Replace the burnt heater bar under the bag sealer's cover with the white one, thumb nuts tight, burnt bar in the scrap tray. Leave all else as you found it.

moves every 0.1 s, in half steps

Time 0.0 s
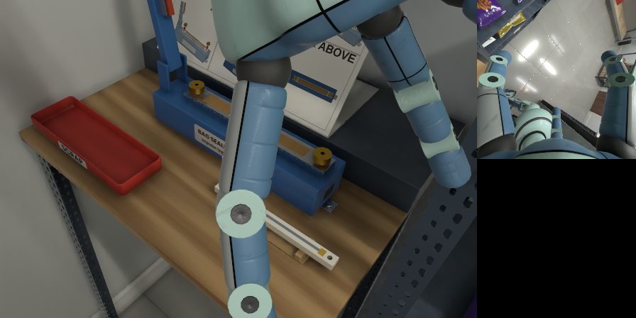C544 R521533276546573450458469415142t500418647i571541647m429541647e411481276

Rt500501500i499500500m501500500
R499506511500496503500t500512500i490494500m510494500
R499518527501490504500
R498532547502482509500t500511499i491495499m509495499
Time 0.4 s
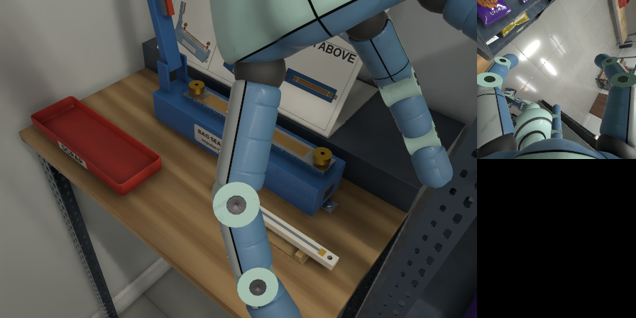C544 R521535280547575453463468413126t500429647i561535647m439535647e411481276

R496544566503474513500t500507499i491495499m509495499
R495552580503468516500t500506500i490495500m510495500
R495556586504466517500t500505500i490494500m510494500
R490558587504466517500t500505500i489494500m511494500
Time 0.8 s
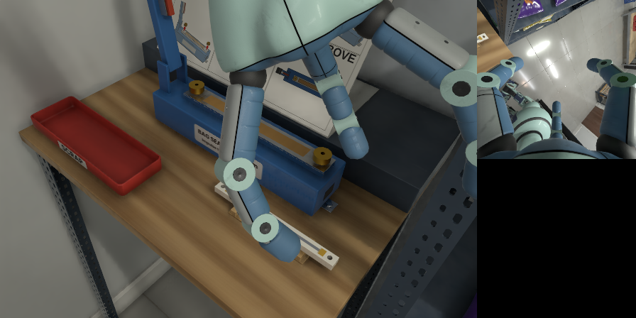C544 R520547298547581465488467407105t500436647i551530647m449530647e415481277

R486556585506466516500t500507500i490494500m510494500
R482554587506464516500t500508500i490494500m510494500
R476552586506464516500t500509500i490494500m510494500
R472552587507464515500t500509500i490494500m510494500
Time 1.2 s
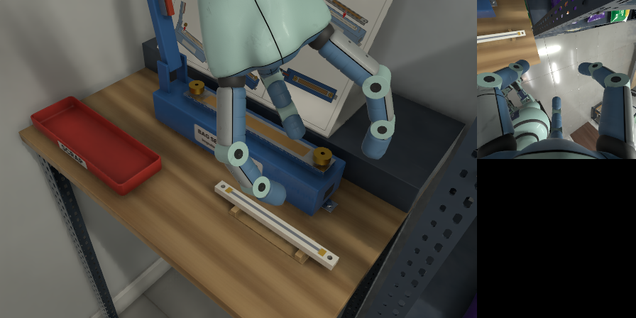C544 R516559317545587480516470406080t500446647i539523647m461523647e419482280

R469550587507464515500t500509500i490494500m510494500
R465548585507464515500t500508500i490494500m510494500
R462546585509464513500t500512500i490494500m510494500
R459546585510464512500t500512500i489494500m511494500
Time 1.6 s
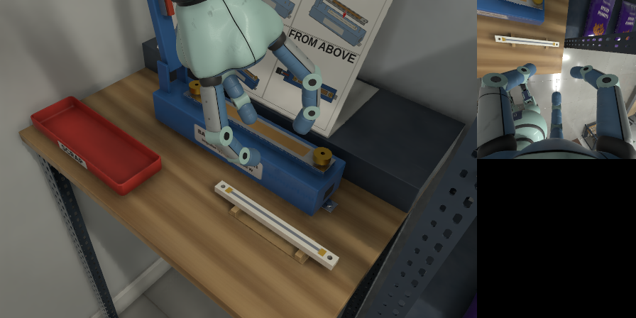C544 R509570336540592495543477413054t500458647i528516647m472516647e423483283

R457542585510462512500t500512500i495497500m504497500
R454538584512462511500t500512500i495497500m505497500
R451536584515462508500t500512500
R451530587515460505500t500505499i491495497m509495497
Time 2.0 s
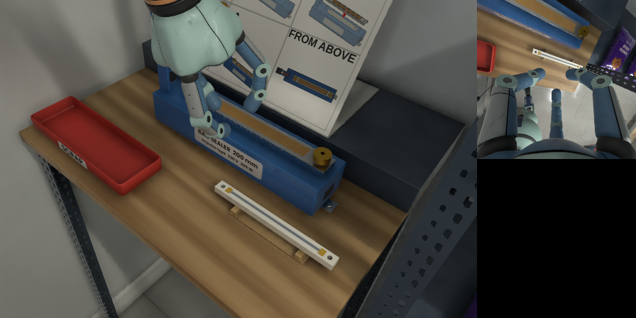C544 R498578355533594513567487427036t500473647i522513647m478512647e425484287

R452524588518460503500t500517492i475486486m525486486
R459514588521462500500t500506498i493496497m508496497
R468502583523464496500t500514495i487492493m513492493
R481496567522470495500t500493504i514508507m486508507
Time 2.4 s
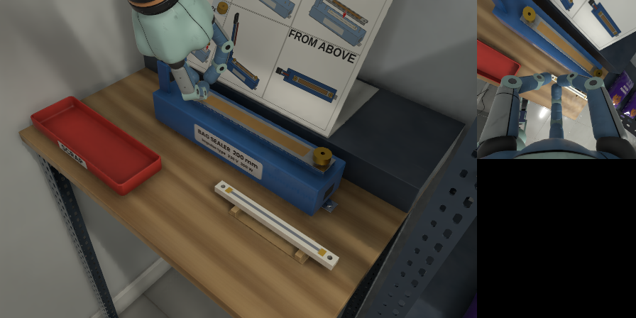C544 R491580374528590534584494446005t500485642i507504640m493504640e426485290

R492494546517480496500t500493504
R498494525511488498500
hold
hold
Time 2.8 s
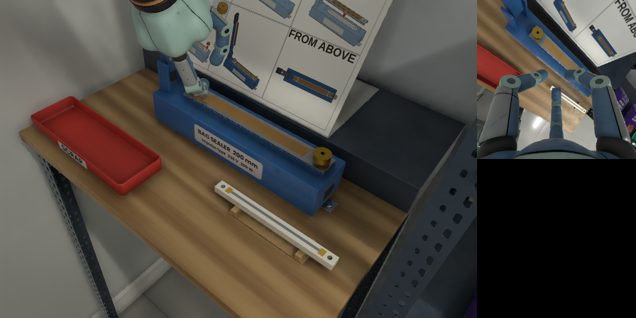C544 R490579379527587542588496452031t500476647i520511646m480511646e426485291

R500498500502500499500
hold
hold
B500498500
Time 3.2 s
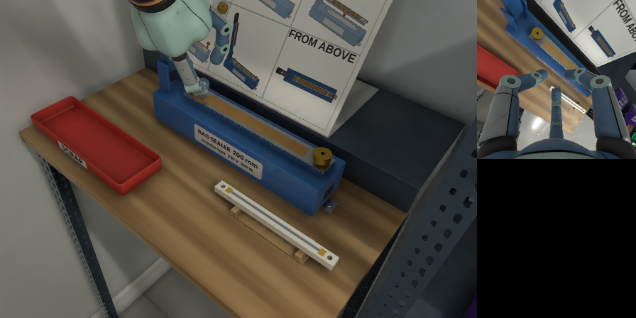C544 R490579379527587542588496452032t500476647i521512646m479512646e426485291

B499494500
B498489500
B498484500
B497479500
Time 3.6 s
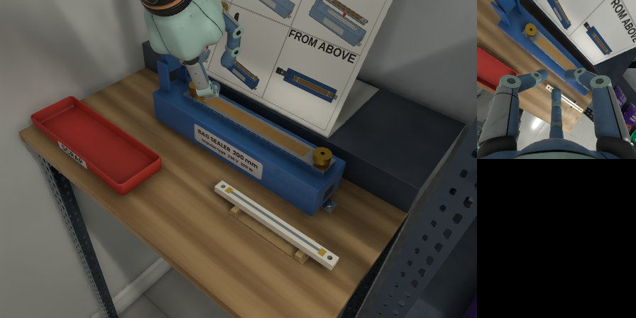C544 R495579377527586542588495452032t500476647i521512646m479512646e430485289

B496474500
B496470500
B495467500
B495466500
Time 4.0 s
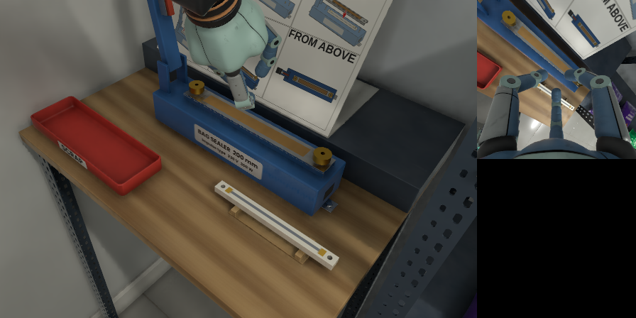C544 R507579371527587542588496452032t500476647i521512646m479512646e442485283

B495464500
B495464500
B495464500
B495466500
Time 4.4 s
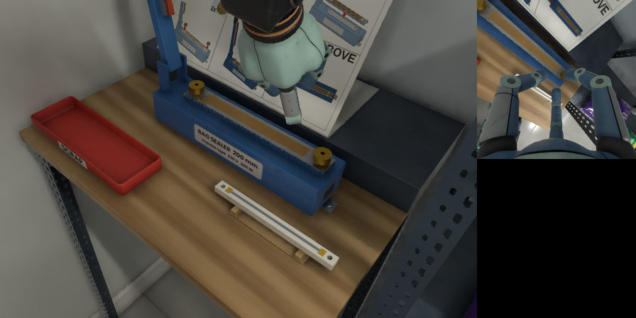C544 R522579365527587542588496452032t500476647i521512646m479512646e456485277

B495469500
B496472500
B496475500
B497480500
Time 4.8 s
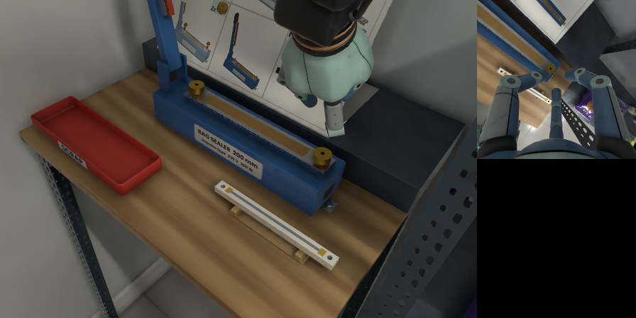C544 R533579360527587542588496452032t500476647i521512646m479512646e468485272

B498484500
B499490500
B499495500
hold
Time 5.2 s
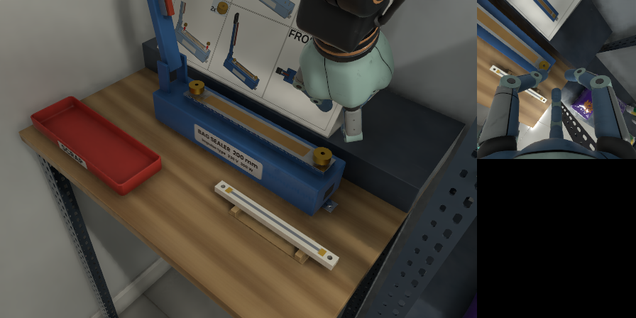C544 R537579358527587542588496452032t500476647i521512646m479512646e472485269

hold
hold
hold
R500508503497510505500
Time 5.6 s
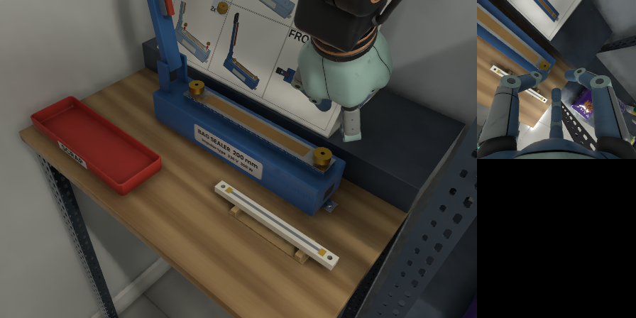C544 R536579358527587542587496452032t500476647i521512646m479512646e472485269

R501516507493522511500
R500524513490534516500
R500532516487544522500
R502538517484550524500
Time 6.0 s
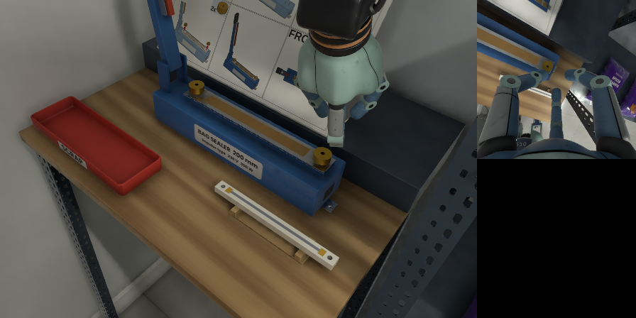C544 R536585360524593527571503429032t500476647i521512646m479512646e476488277

R501540520482554526500
R501542520484556527500
R502540517484556527500
R500538516485552526500
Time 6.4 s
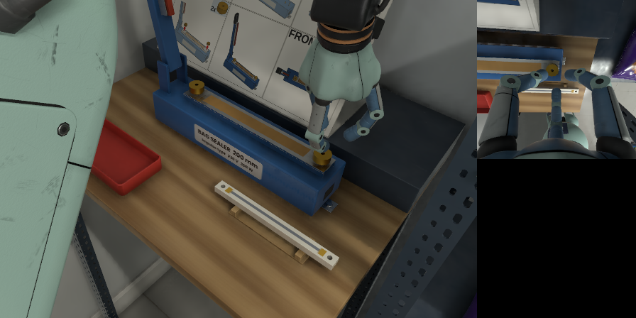C544 R536594364511599508535504406032t500476647i521512646m479512646e485497290

R502534514487544522500
R502526511490532516500
R501516507493522511500
R500508503
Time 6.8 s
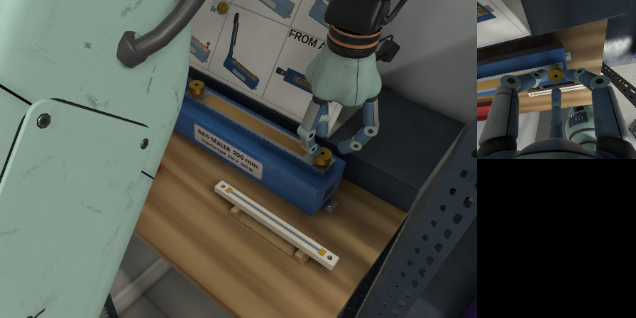C544 R536599366500600500513500401032t500476647i521512646m479512646e491504298

hold
R500500500500500500500
hold
R500502500
R497512500
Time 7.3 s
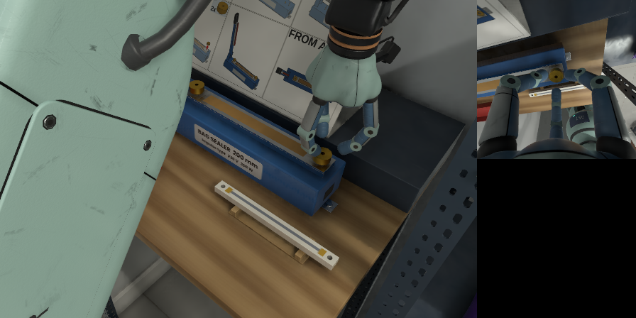C544 R536600366500600500513500401032t500476647i521512646m479512646e491505298

R496522498
R497526500
R500524500t500505500i496498500m505498500
R500514500m508496500
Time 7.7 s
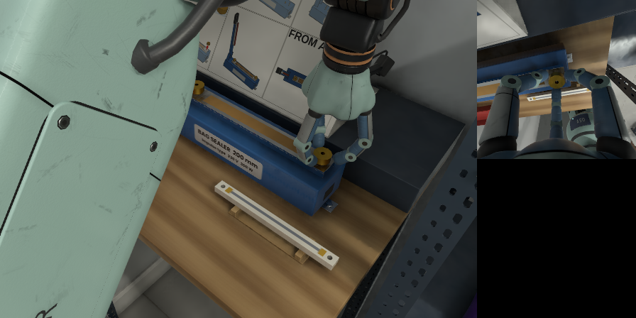C544 R536605365500600500513500401028t500478647i519511646m481511646e491506299

Rt500505500m504498500
Rt500505500i496498500m499500500
Rt500503499i496498499m505497498
Rt500509495i488493494m514492493
R500500500500498500500t500513493i484490491m520489490
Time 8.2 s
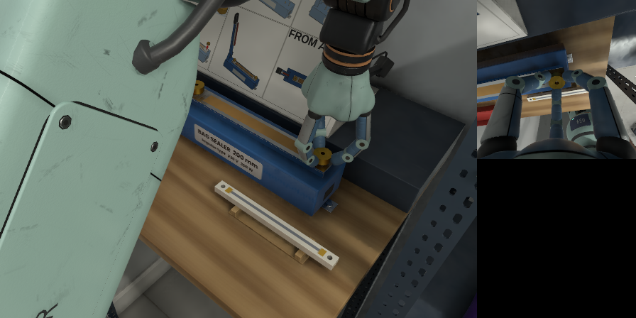C544 R535605366500600500513500401022t500481646i517510646m483510647e491506300

R500500500500484500500i484491491m518489490
R500500500500470500500m517490491
R500500500500464500500
R500498500500464500500t500514493i484488490m521491489
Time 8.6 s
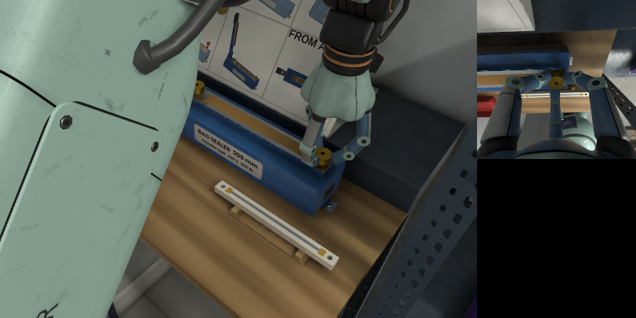C544 R536605366500600500534500406022t500482646i514512646m481507647e491506300

R500498500500464500500t500516492i483486489m524491487
R500500500500462500500t500517491i483483487m527492485
R500500500500462500500m528493485
R500498500501462502500i484480487m528495486
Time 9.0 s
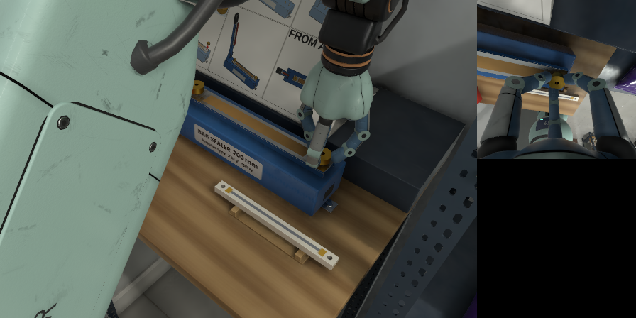C544 R535605366500600500559500419021t500482646i514514646m481504646e491506300

R502498499501462502500i484479487m528497486
R503498500500464500500i484478486m529499486
R503498500500462500500
R503498500500462500500i485478486m530501486
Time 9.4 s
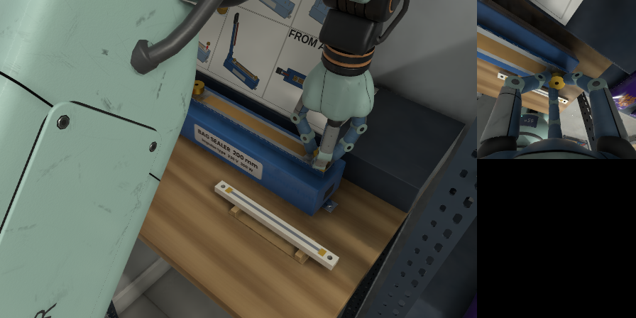C544 R535605366500600500579500438021t500482646i513513645m481504646e491506300

R502498499500462500500
R501498502500462500500t499517492i486476487m530502486
R503500503500462500500
R503500503500462500500i487474486m528504486
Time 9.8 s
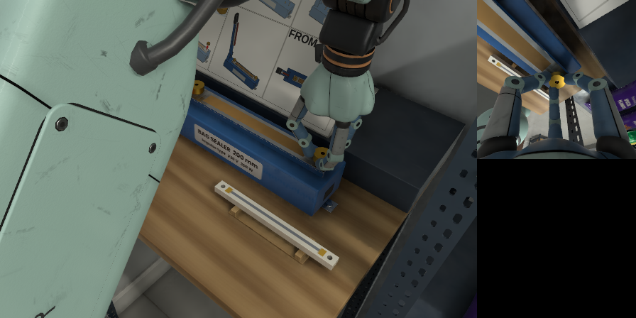C544 R535605365500600500592500462020t500482646i514514646m483504646e491506299

R503498503500462500500
R503498503500456500500t499517492i487472486m528504487
R502500506502430499500
R502500509503404500500t499518491i482477485m523498488
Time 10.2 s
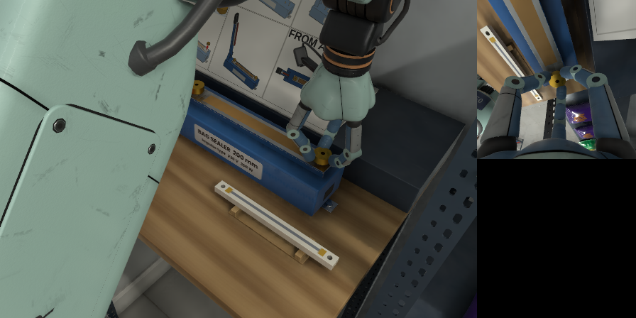C544 R535605365500600500600500505023t500482646i522500645m494517644e491506299

R501500507501390502500t499518491i477487486m516490490
R502498506500388500500i478499490m509482492
R504496505500386500500t500517491i483509497m506478493
R502498506500388500500t500518490i492517503m507474490
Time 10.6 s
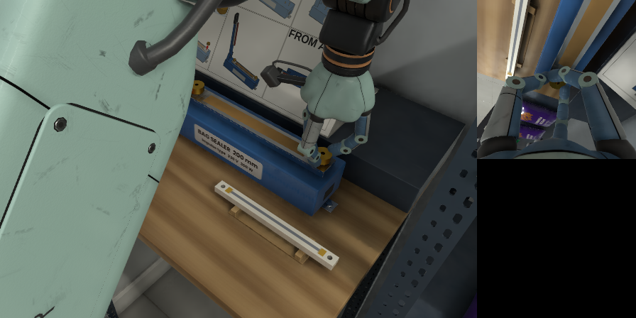C544 R535605365500600500563500578019t500483646i511488637m495519644e491506299

R502500506501388502500i491519503m507472489
R503500503501388502500i489520502m508471488
R503500503500388500500i488521502m510470487
R504502505500386500500i487522501m511468485
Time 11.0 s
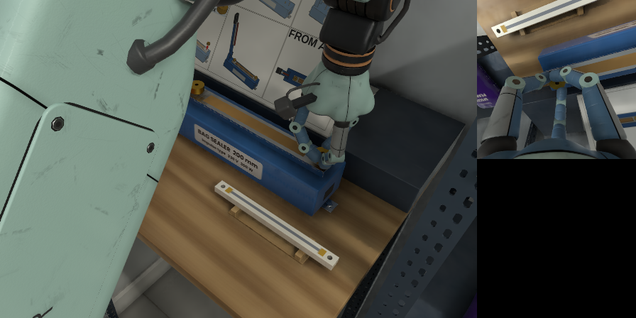C544 R535605365500600500484500599019t500483646i512490639m489517646e491506299

R502502506500388500500
R502502506500388500500
R502504506501386502500i485521499
R504504507501388502500
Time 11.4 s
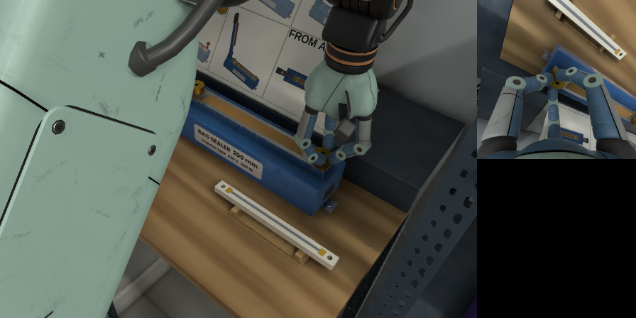C544 R536604364500600500415500553014t500490642i515502644m481497644e491506299

R499508508503388500500t500513493i481499491m528492485
R496510511503388500500t500506497m518506494
R495510512501388502500
R493510511500390500500
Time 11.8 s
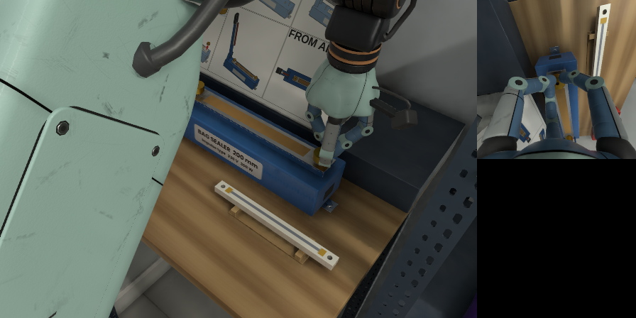C544 R537604365500600500404500473008t500491642i513506644m490492639e492506299

R491510508501408502500
R490510506500428503500m514503495
R490510503500460503500t500502499i488495494m509506498
R490510503t500493503i499502500m498512504
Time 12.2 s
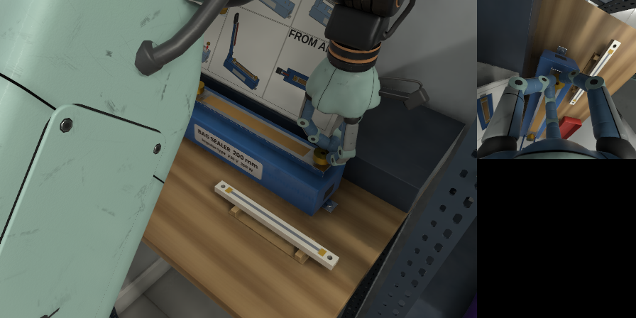C544 R537604365501600500424501434008t500490642i513505644m489492640e492506299

Rt500486505i507506503m490517507
Rt500484505i508508503m489517507
Rt500483505i508509503m487516507
Rt500493502i506507502m485517508
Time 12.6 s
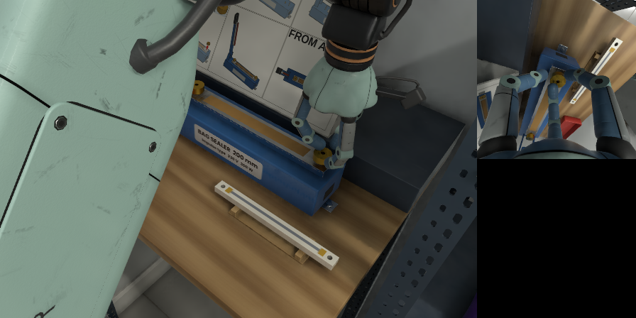C544 R536604366500600501425500434024t500474647i521512647m489499640e491506299

Rt500499500i503503501m483520509
Rt500502500i500499500m481522509
Ri498498499m478522509
Rt500502500m478523509
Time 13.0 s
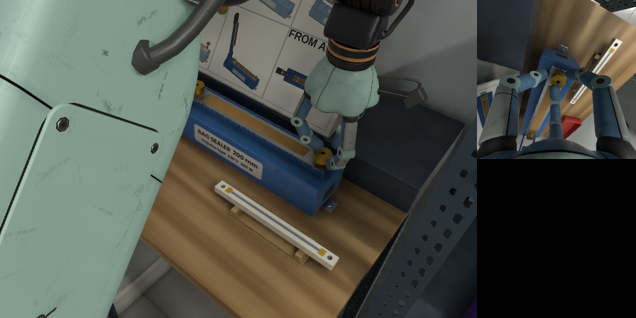C544 R536603366500600501424501434027t500475647i522513647m487504641e491506299

Rm476524509
Rm475525509
Rm474526509
Rm472526508
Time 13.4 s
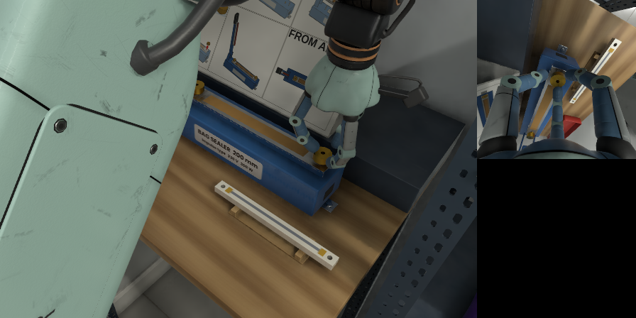C544 R536603366500600501424501434029t500476647i521512646m485512643e491506299

Rm471523508
Rm470521507
Rt500498499i501501500m503493499
R499488498499502498500t500498500m516483497
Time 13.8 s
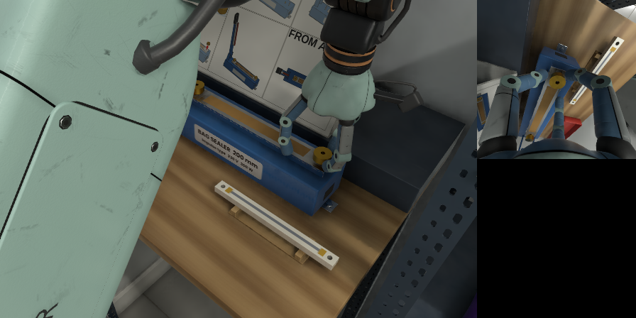C544 R535605366500600500424500435048t500475647i521513646m462527650e492506299

R499474498500506500500m518482496
R500476500500530500500i501500500
R502490499500560500500
R501498502499584498500
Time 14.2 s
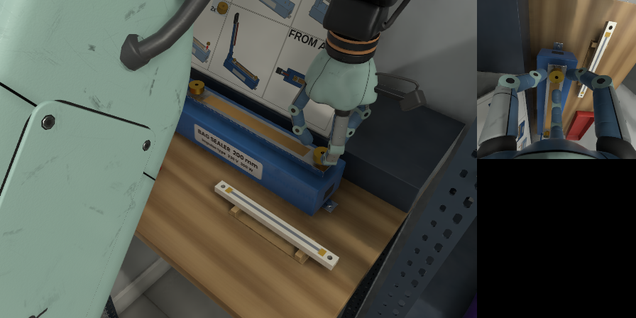C544 R536601365500600500408500461036t500474647i522513646m476514647e491505298

R501500502499596498500m501499500
R500500500500600500500
R500500500502602499500
R500500500500602500500
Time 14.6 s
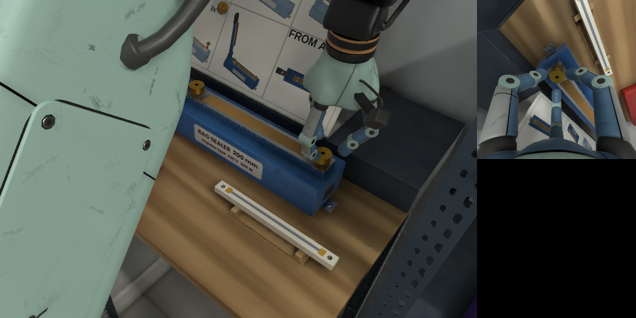C544 R536601366500600500407500535036t500474647i522513646m477513647e491505298

R500500500500602500500
R500500500499602498500
R500500500499600498500
R500500500500602500500
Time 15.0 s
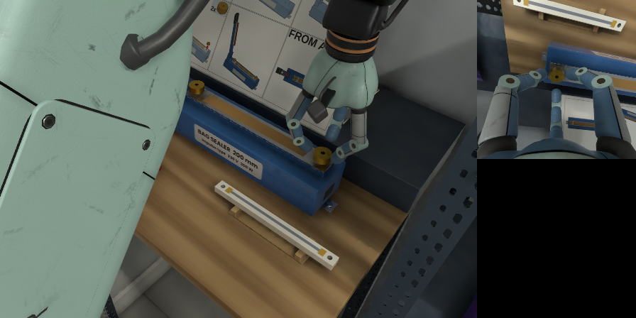C544 R536601365500600500457500590036t500474647i522513646m477513647e491505298

R500500500500602500500
R500500500500602500500
R500500500500600500500
R500500500499602498500
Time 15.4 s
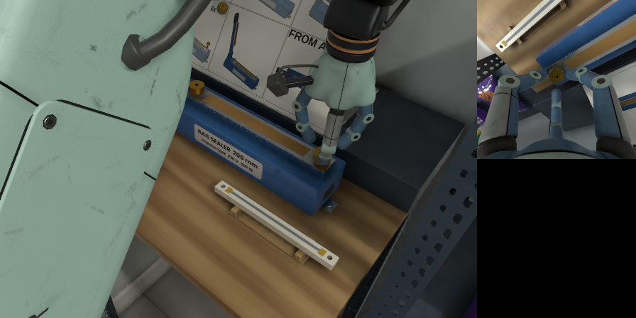C544 R536601365500600500532500595036t500474647i522513646m477513647e491505298

R500500500500604497500
R500500500502602499500
R500498500500600500500
R500498500500602500500
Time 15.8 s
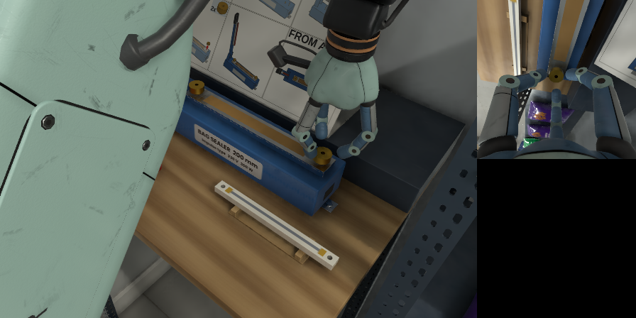C544 R536600365500600500589500546036t500474647i522513646m477513647e491505298

R500500500500602500500
R500500500500602500500
R500500500499600498500
R500500500500602497500
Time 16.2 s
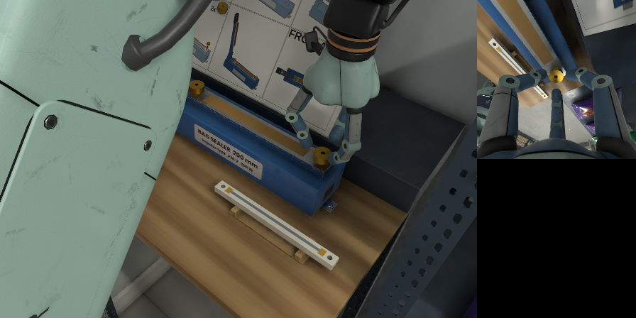C544 R536600366500600500596500471036t500474647i522513646m477513647e491505298

R500500500502602499500
R500500500500600500500
R500500500500602500500
R500502500499592498500
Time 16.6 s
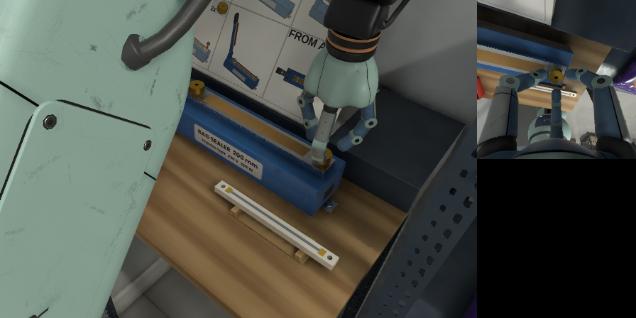C544 R536601365500600500550500413036t500474647i522513646m477513647e491505298

R500504500499578498500
R500514500500550500500
R500528500500522500500t500503500i498499500m502499500
R500526500t500510500i492496500m508496500
